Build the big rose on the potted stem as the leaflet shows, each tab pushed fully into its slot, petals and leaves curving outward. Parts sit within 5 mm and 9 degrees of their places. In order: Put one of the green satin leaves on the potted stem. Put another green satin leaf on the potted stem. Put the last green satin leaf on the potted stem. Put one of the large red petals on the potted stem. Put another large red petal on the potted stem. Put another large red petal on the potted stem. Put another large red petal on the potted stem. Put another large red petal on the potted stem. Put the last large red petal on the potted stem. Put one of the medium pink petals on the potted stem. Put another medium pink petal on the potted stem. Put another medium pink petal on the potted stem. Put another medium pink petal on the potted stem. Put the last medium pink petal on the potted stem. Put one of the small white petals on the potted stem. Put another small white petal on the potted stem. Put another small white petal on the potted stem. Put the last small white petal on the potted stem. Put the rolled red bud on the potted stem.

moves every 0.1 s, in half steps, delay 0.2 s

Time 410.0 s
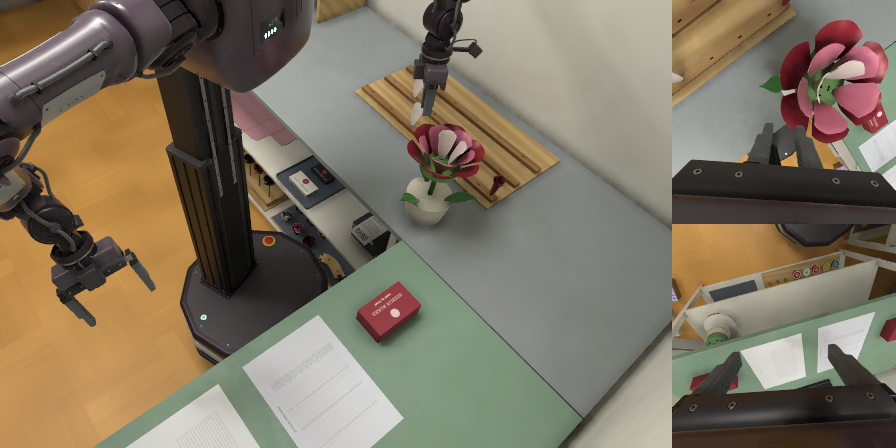C554 R420717353536591478582481554110e416592334 L573697480503598480496480402027e550605559

hold
hold
hold
hold
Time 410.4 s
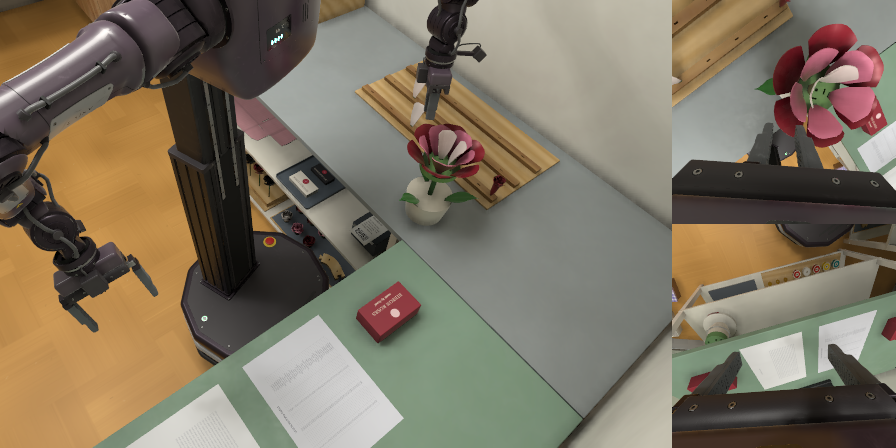C554 R420717352536591478582481554110e416593333 L573697479503598481496481402027e550604558

hold
R500500500 L506514525501514505500
L511530557503528511500
L514540580504538514500
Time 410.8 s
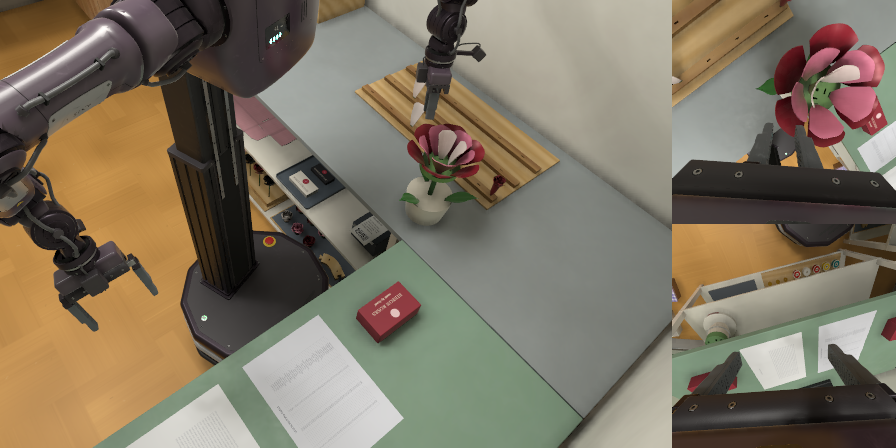C554 R420717352536591478582481554110e416592333 L574698479502598481495481402027e550604558

L518548592505546515500
L522552594504548516500
L524552590504548516500
L523554592506548517500
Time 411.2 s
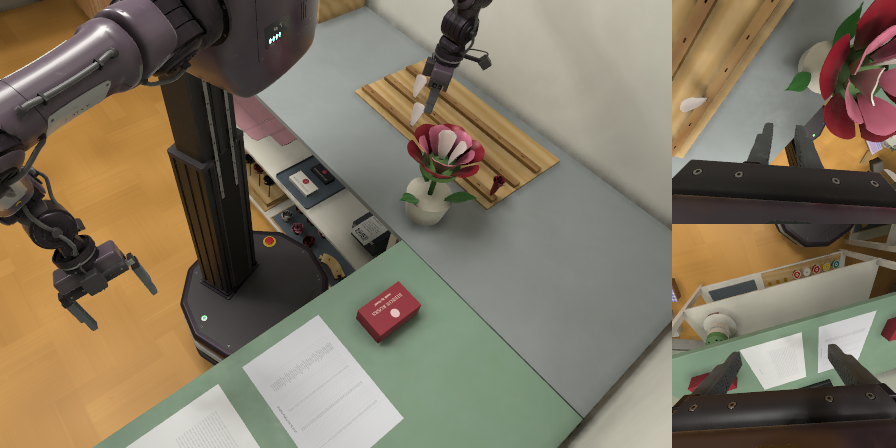C554 R420717353536591478582481554110e416592333 L578708497486598486467482407027e549604559

L521556591506548517500
L519556590505548515500
L519558590505548515500
L516562588505544515500
